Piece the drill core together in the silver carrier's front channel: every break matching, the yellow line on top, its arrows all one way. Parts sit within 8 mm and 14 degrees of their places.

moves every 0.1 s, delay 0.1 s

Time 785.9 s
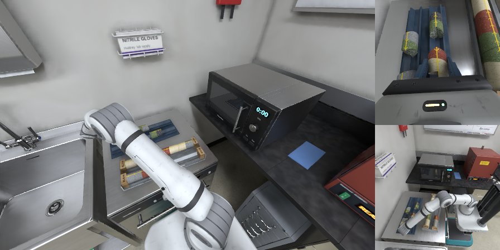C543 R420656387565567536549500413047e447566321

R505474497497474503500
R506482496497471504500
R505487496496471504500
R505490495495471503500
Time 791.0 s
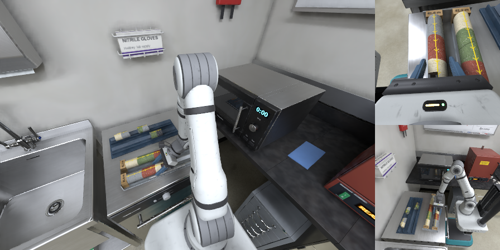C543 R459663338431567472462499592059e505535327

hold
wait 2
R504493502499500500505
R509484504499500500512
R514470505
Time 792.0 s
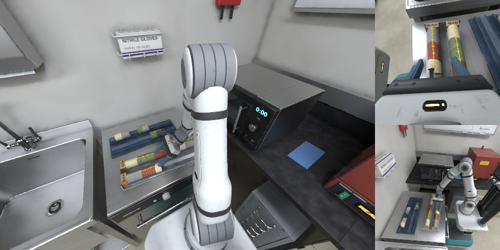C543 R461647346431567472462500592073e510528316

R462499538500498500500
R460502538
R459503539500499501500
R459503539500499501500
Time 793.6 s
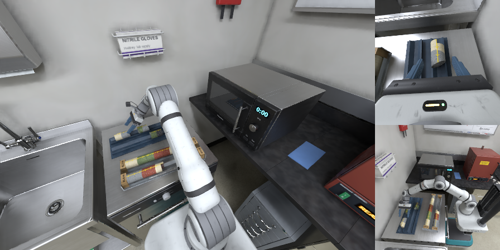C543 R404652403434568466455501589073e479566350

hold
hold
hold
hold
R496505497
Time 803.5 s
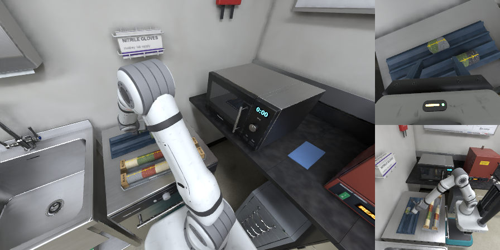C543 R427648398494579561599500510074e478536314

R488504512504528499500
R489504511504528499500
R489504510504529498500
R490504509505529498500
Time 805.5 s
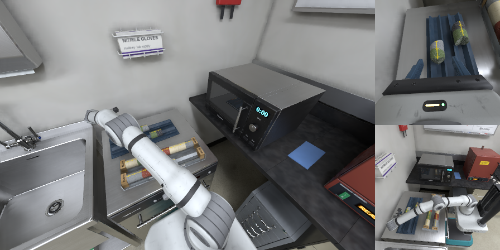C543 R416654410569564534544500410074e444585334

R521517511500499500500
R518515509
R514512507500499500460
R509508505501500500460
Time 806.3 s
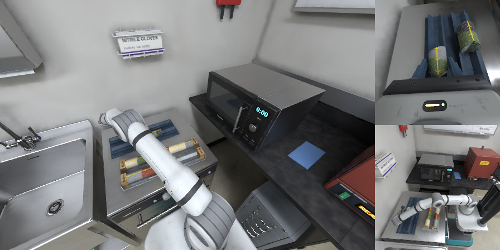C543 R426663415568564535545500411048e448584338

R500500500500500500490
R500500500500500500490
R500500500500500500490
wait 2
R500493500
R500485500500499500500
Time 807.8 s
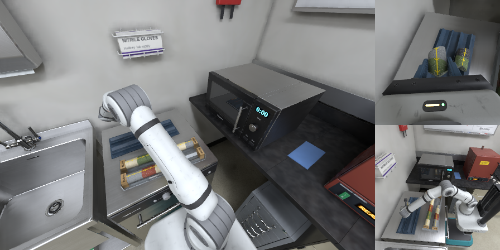C543 R432643412542570557581500441047e465549323

R509493492495473502500
R510494492495473501500
R511496491496473501500
R513496489496474501500
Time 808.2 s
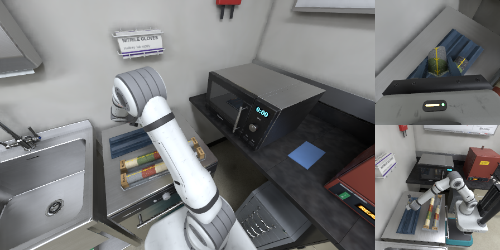C543 R436641409514576564598500479047e478537317

R515497487497474500500
R516498487498473499500
R518498485498473499500
R521499484499473500500
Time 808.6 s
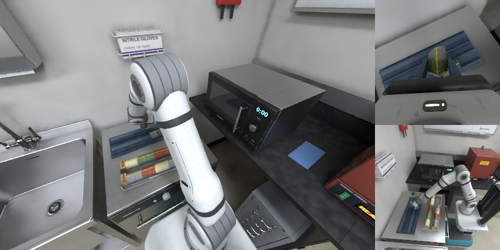C543 R442640403488578561598499520047e491530312

R524500482500471500500
R526502479500470500500
R528502477501471500500
R529503477501472501500
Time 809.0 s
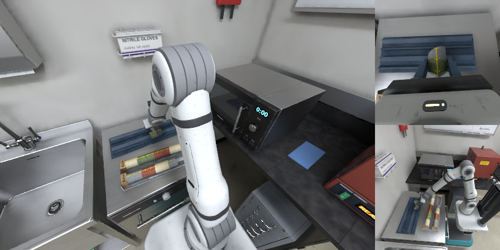C543 R451641396466579551583500555047e500526309

R531504477501473502500
R532505476501473502500
R534505475502472502500
R536505474502472503500
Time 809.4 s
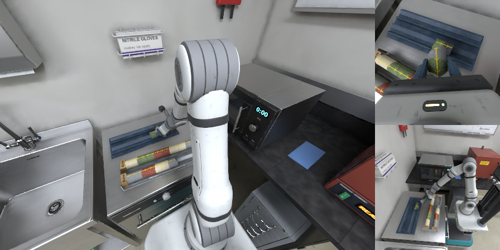C543 R465642383443576531549500587047e511525308

R537506474501473504500
R538507473500473504500
R540508471500472505500
R541508471500473505500
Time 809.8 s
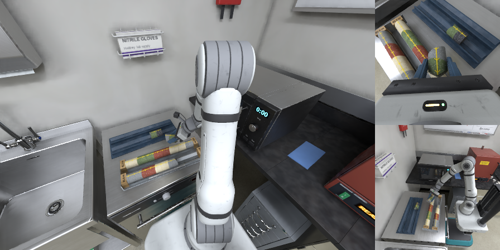C543 R479644373432572510514500599047e518526312

R539507473499474505500
R536507475499476504500
R529506480499481503500
R522504486499486502500
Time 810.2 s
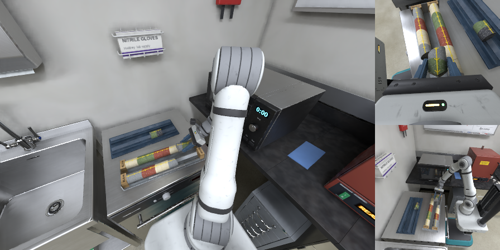C543 R497648359428566479472500596047e529531321

R513502493499492501500
R505502498
R501501500500499500500
hold
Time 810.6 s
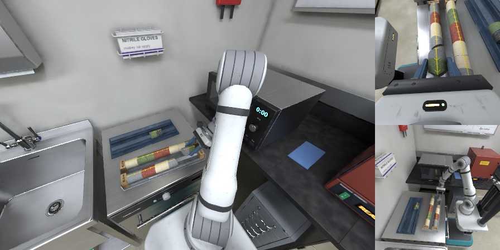C543 R502648355429564471463500593047e530532323

hold
hold
hold
R497504499
R494509497
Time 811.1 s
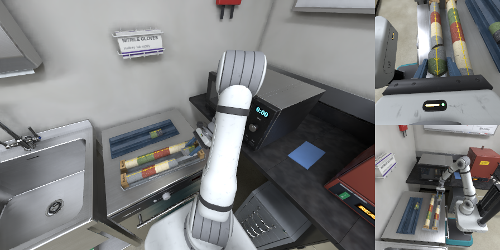C543 R502649355429565471462500592047e530532324

R489514496
R485518494
R484521494500500501500
R485519494
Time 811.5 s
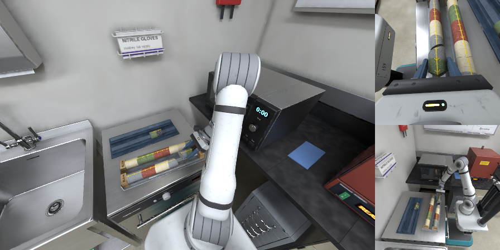C543 R497655354429565471462500592047e529535328

R488514495
R490509496
R493506497
R496503498
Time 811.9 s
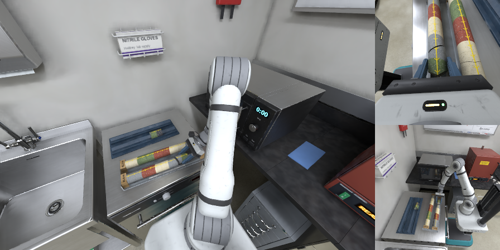C543 R492662352429564471462500592047e527538333

hold
R500499499
hold
R500499500
R500500500500500500511
hold
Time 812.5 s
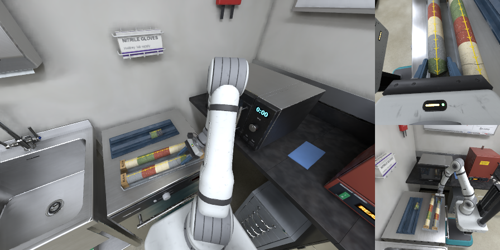C543 R490663351429564471462500593047e526539334

hold
hold
hold
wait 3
R503494501500500500505
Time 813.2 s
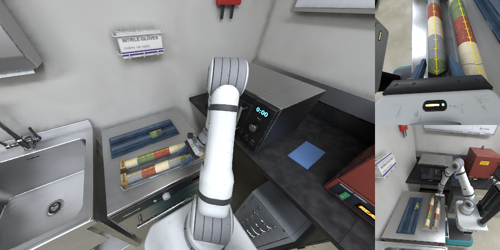C543 R490663351429564471462500593058e526539334

R507487503500500500512
R512475504
R514466507500500500510
R506466516500499499500
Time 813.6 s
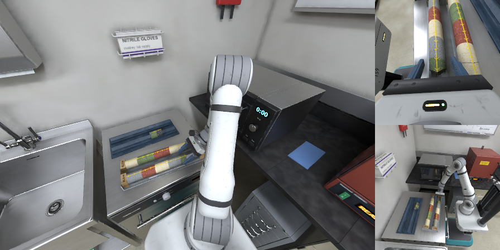C543 R493657352429564471462500593070e527535329

R494473526501499498500
R481486534501498497500
R473498538501498496500
R469504540502499496500
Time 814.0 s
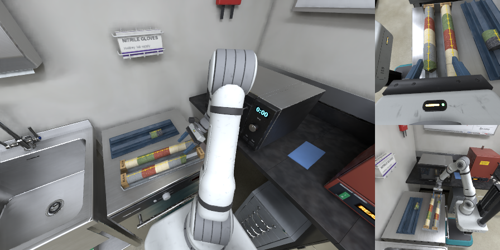C543 R490646365432567470460500592074e522533327

R468504540502499496500
R469504539502499496500
R469505539503499496500
R469505539503499497500
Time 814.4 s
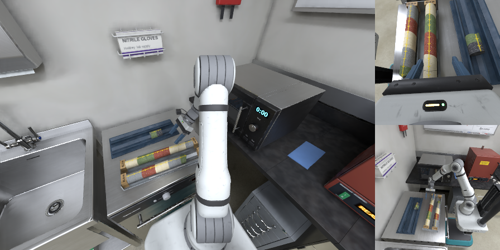C543 R477648382438573470458501591074e514539335

R469504539502499497500
R470504537502499497500
R473505534502499497500
R479504527
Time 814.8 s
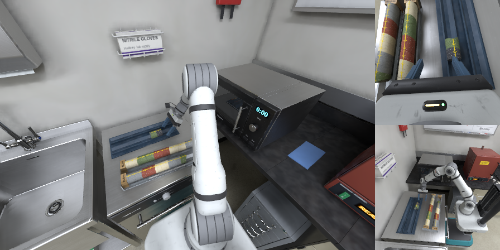C543 R466649397442576471456501590074e509545342

R485503519501500499500
R491501511
R496500505
hold
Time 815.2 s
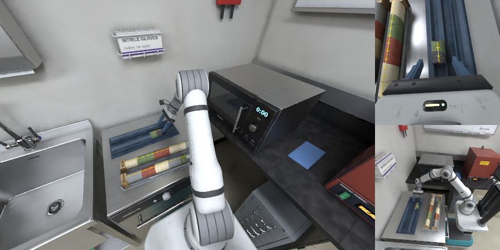C543 R459651406444578471455501589074e504551348

hold
R500500500
hold
hold
R496506497
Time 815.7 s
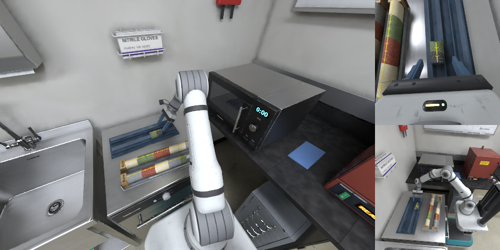C543 R458651406444578472455501590074e504551348

R491512495
R487518493501500500500
R485521492501500501500
R486519492
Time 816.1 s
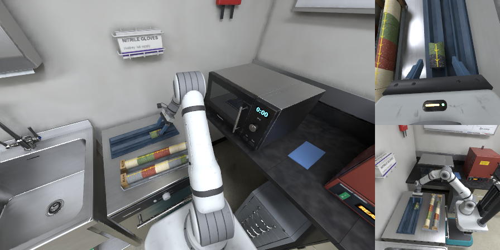C543 R454657404444578472455500590074e502553348

R489515494500500500460
R493510496500500500460
R496506497500500500460
R498503499500500500460
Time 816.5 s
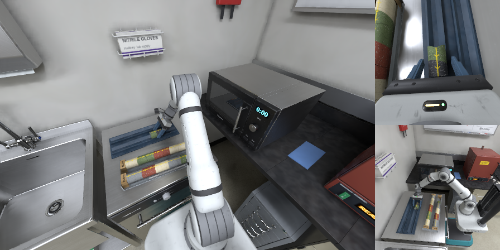C543 R450663402443578472455500589065e499555350

R499500500500500500460
R500499500500500500460
R500499500500500500490
R500499500500500500490
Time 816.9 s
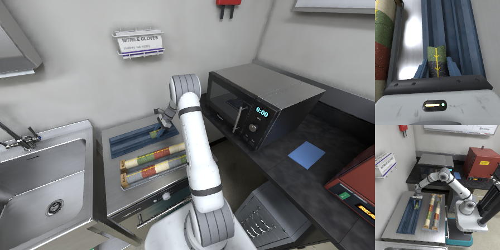C543 R449663401444578472455500589047e499556350

R500499500500500500490
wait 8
R500491500
R501481500
R504468497
R509459494500501500500
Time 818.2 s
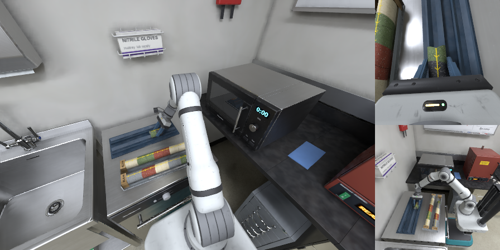C543 R450660401444578472455500589047e499554348

R521463487
R533475479499501500500
R541488475499501500500
R545496472500501500500
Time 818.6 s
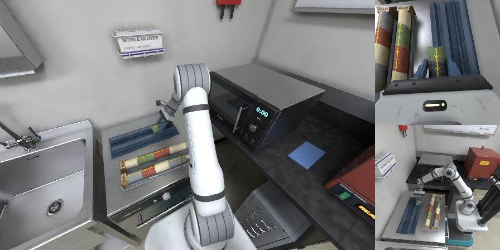C543 R458646396443578473457500590047e505543339

R547500471500501500500
R548501471500501500500
R548501471499501500500
R547501471499501499500
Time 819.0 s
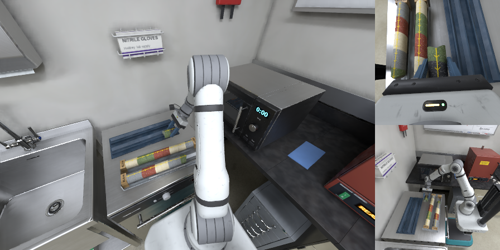C543 R478645384442578474459500591047e514536330

R547502471500501499500
R547503471500501500500
R546504472500501500500
R542505474499501500500
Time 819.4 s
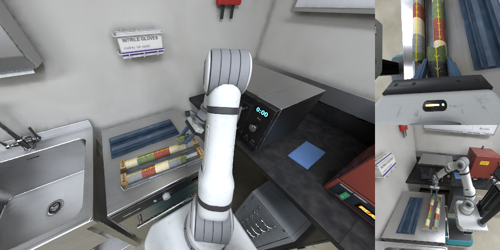C543 R498646371442578476461500592047e523531323

R533505479
R524504484
R514503491500500499500
R507501496
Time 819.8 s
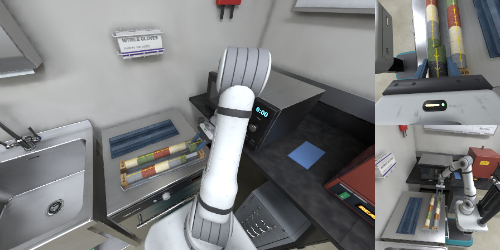C543 R512648361441577476462500592047e530530319

R502500499
hold
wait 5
R500500500
hold
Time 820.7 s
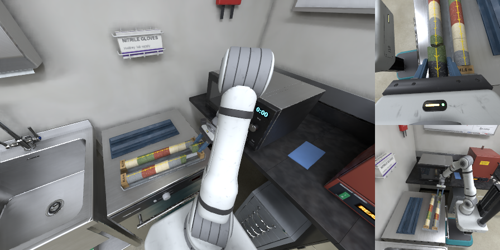C543 R514648361442578476462500592047e530530319

hold
hold
R494499497
R488499494500500501500
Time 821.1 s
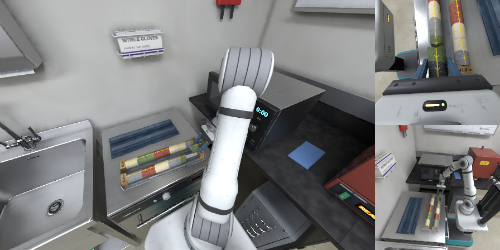C543 R513648360442578476462500592047e530530319

R484500492
R484503492
R489508495
R496513498
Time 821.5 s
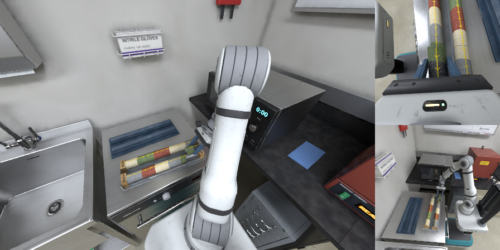C543 R506650357442578476462500592047e528529318

R500518500
R501521500
R500521500
R500519500
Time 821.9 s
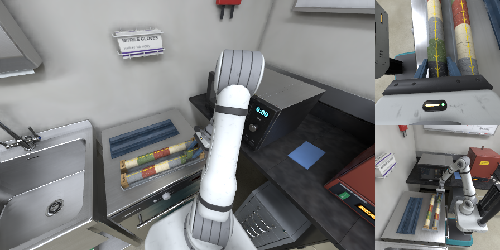C543 R506658357442577476462500592047e529532323

R499513500
R498507499
hold
hold
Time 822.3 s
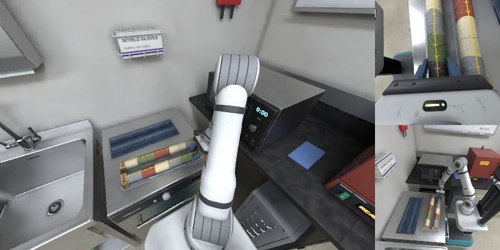C543 R506663357441577476462500592047e530535329

hold
R500500499500500500511
hold
hold
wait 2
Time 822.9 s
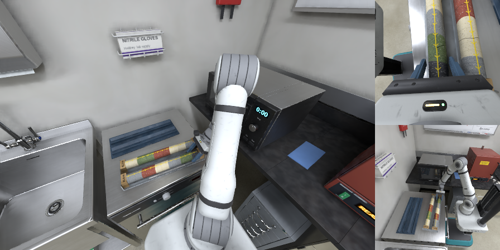C543 R505663357441577476462500593058e530535329

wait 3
R504493502500500500505
R508485503500501500513
R513472504
R516461506500500500521
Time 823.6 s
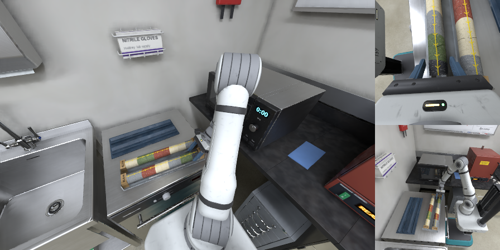C543 R507660357441577476463500593066e530534326

R514453506
R510450505499500500525
R505454502
R502462501500500500514
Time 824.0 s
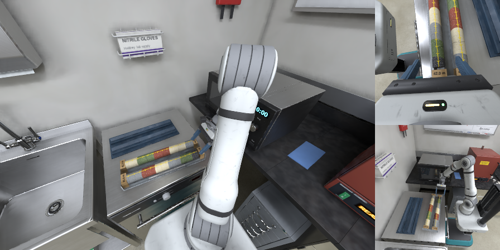C543 R513641360441578477463500593096e529527313

R501473501
R500484500
R500493500
hold
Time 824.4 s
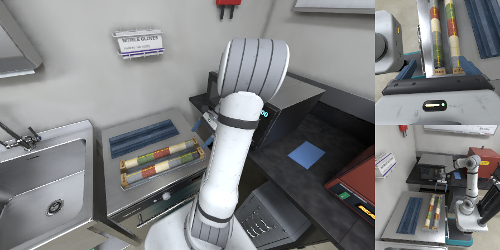C543 R514629360442578477463500593110e527524305

R500499500
hold
hold
hold
